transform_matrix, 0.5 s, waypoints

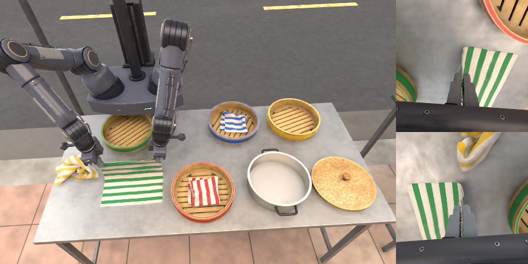R 448 -139 861, -1 11 -99, -100 -6 0, 3. L 445 104 859, 2 -23 -97, 100 6 0, 2. Base. Camera 1113 254 1796, -65 3 -76, 7 100 -2
right matrix: 0.055 -0.998 -0.008 0.448 -0.993 -0.056 0.106 -0.139 -0.106 0.002 -0.994 0.861; gripper: 0.003
left matrix: -0.056 0.998 0.017 0.445 0.972 0.058 -0.226 0.104 -0.227 0.004 -0.974 0.859; gripper: 0.002
base: 0.000 0.000 0.000

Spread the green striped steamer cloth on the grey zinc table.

right matrix: 0.055 -0.998 -0.009 0.413 -0.993 -0.055 0.105 -0.141 -0.105 0.003 -0.994 0.824
left matrix: -0.055 0.998 0.016 0.410 0.972 0.057 -0.226 0.103 -0.227 0.003 -0.974 0.821; gripper: 0.000
